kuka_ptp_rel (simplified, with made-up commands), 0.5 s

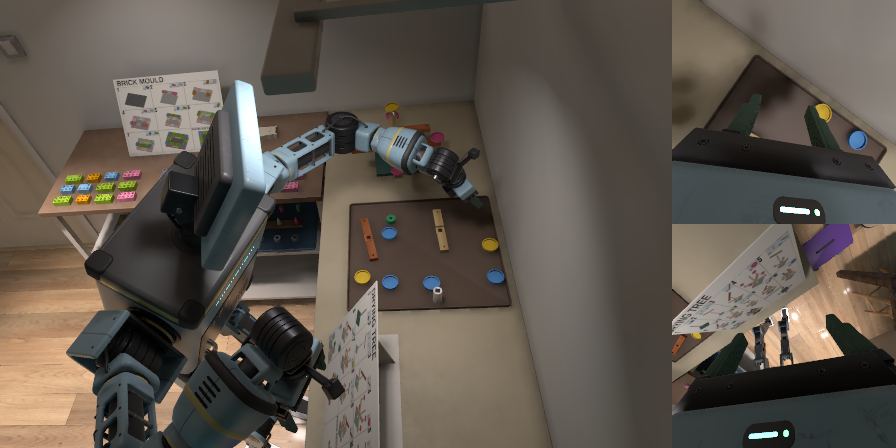R joints 143 42 -87 104 -63 106 -114, 431 -199 402, 0 0 -100, 0 -100 0, 110. L joints 85 73 -64 87 -125 73 61, 550 605 139, 35 37 -86, 70 -72 -2, 62. Torso joints 429. Base. Camera 727 -471 1274, -35 56 -75, 91 39 -12

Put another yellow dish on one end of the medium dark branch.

R: PTP_REL {A1 -0.05, A2 0.02, A3 -0.02, A4 0.07, A5 -0.01, A6 -0.05, A7 0.04}
L: PTP_REL {A1 -0.27, A2 -13.14, A3 -1.20, A4 -10.92, A5 -3.47, A6 -4.06, A7 -4.56}
